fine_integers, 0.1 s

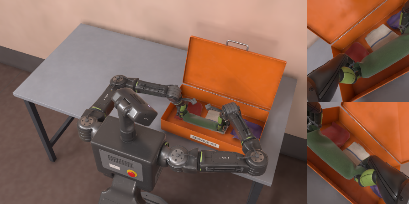R 420 -319 103, -25 5 -97, 96 12 -25, 0, tips 21 45 122, 21 62 125, 5 48 126, -12 49 122, -28 83 110. L 428 -109 103, -25 -5 -97, -97 8 24, 0, tips 19 -47 122, 17 -61 127, 4 -42 122, -12 -47 121, -28 -85 110. Base. Camera -748 -467 1562, 61 27 -74, 39 -92 -2
42048,-31921,10303,-19324,-21736,1904,0,2132,4492,12174,2082,6204,12479,505,4778,12587,-1235,4896,12187,-2778,8347,10968,42750,-10902,10293,19861,-21339,-1900,0,1855,-4688,12193,1738,-6125,12659,400,-4237,12165,-1212,-4682,12116,-2759,-8486,10972,0,0,0

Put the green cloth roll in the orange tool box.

42053,-31872,9682,-18937,-21492,2236,0,2002,7205,10569,1976,4435,11825,502,3618,11928,-1235,4889,12188,-2776,8352,10966,42720,-11451,9499,19455,-21065,-2400,45,2063,-7564,10473,1993,-3449,11541,514,-3837,11942,-1212,-4676,12116,-2758,-8491,10970,-3,-16,-1
